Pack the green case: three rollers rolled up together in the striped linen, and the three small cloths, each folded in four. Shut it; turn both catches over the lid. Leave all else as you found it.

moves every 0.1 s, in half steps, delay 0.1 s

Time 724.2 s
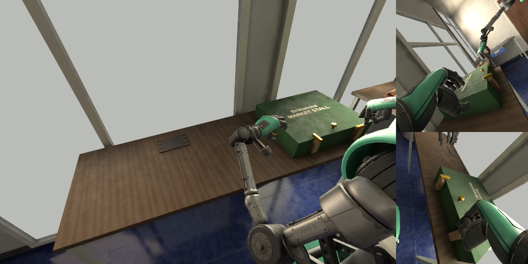C539 R674639417495600502411495545000t521544580i518548625m506543574r490540566l478538560e759569352 L572627400556574537438567459045t515483625i521423626m504423625r488423622l472421609e538632296

R503522502
R503516502
R502508501
R500502500
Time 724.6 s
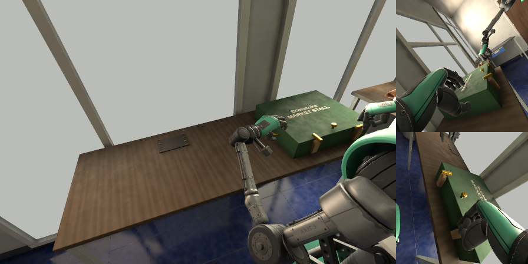C539 R675643417495600502411495545000t521544580i518548625m506543574r490540566l478538560e759570353 L572627400556574537438567459045t515483625i521423626m504423625r488423622l472421609e538632296

hold
hold
R499500502
R497500505
R497500510
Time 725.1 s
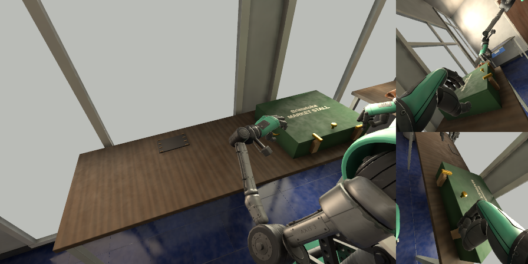C539 R675643418495600502411495545000t521544580i518548625m506543574r490540566l478538560e759570353 L572627400556574537438567459045t515483625i521423626m504423625r488423622l472421609e538632296

R496498511
R496498511
R494498510
R493500512i499501500
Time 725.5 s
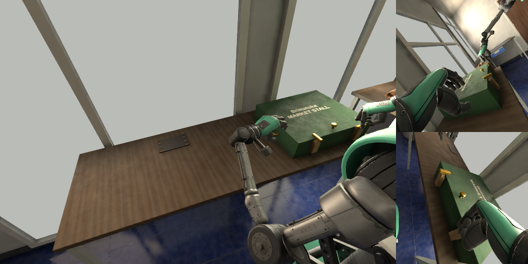C539 R674643420495600502411495545000t521544580i518547624m506543574r490540566l478538560e758571355 L572627400556574537438567459045t515483625i521423626m504423625r488423622l472421609e538632296

R492500514
R495500513
R497498514
R497498514
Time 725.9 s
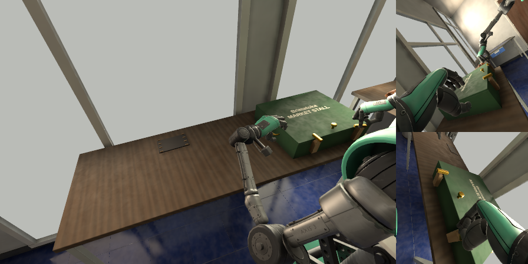C539 R673643422495600502411495545000t521543580i518545624m506543574r490540566l478538560e757573358 L572627400556574537438567459045t515483625i521423626m504423625r488423622l472421609e538632296

R498498515
R499500513
R501500514i499504501
R502500513
